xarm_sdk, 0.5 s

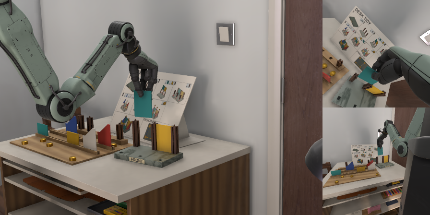R 492 398 234, 1 1 -100, 63 77 1, 0, tips 19 46 148, 30 64 150, 8 65 149, -13 51 67. Base. Camera 451 -1491 581, 6 98 -21, 100 -6 -4
arm.set_servo_cartesian([491.7, 397.8, 234.0, 179.3, 0.3, 140.8])
arm.set_gripper_position(0)
arm.move_thumb(19.2, 46.2, 148.0)
arm.move_index(30.5, 63.7, 150.1)
arm.move_middle(7.6, 64.7, 149.0)
arm.move_ring(-13.3, 50.9, 67.3)
base.move(0.0, 0.0, 0.0)

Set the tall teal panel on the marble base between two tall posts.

arm.set_servo_cartesian([494.7, 395.8, 225.3, 179.1, 0.8, 140.8])
arm.move_thumb(21.4, 60.4, 142.9)
arm.move_index(28.7, 55.7, 147.1)
arm.move_middle(8.1, 59.7, 146.3)
arm.move_ring(-13.3, 50.9, 67.2)
base.move(-0.2, 0.0, 0.0)
